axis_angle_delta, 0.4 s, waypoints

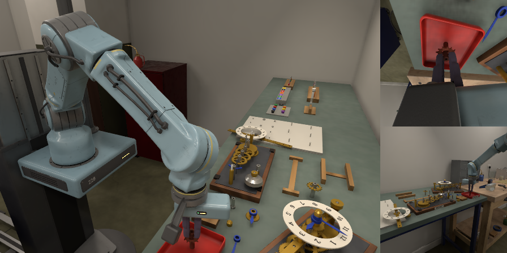R 621 -192 57, 0 -1 -100, 94 33 0, 10. Base. Camera 781 -530 461, -39 83 -41, 91 42 0

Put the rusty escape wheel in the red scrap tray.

position: 0.0 -0.1 -0.2; rotation: 0.33 -0.40 0.86 0.1; gripper: 0.0
base: 0.0 0.0 0.0
